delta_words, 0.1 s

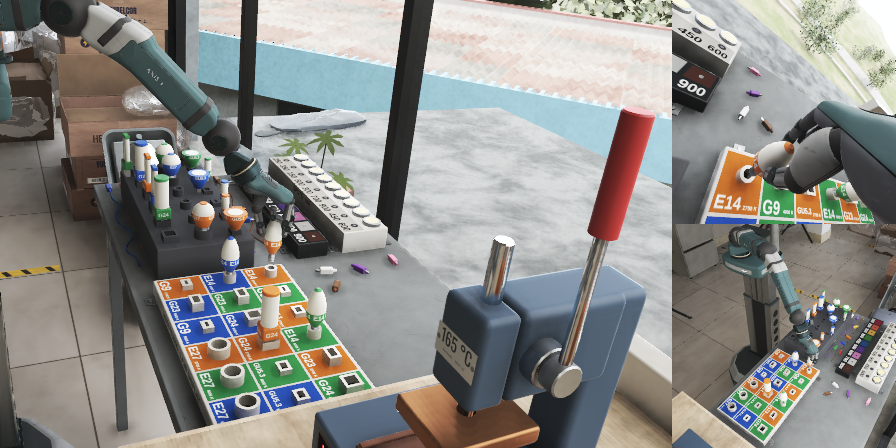R -73 646 1315, 0 100 0, 100 0 5, 17, tips 16 26 124, 15 70 125, 6 45 64. Base. Camera 787, 4 42 90, 100 -10 0

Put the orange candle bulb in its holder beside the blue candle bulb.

R right 0 close 15t501505499i501495499m500499502 B500500500
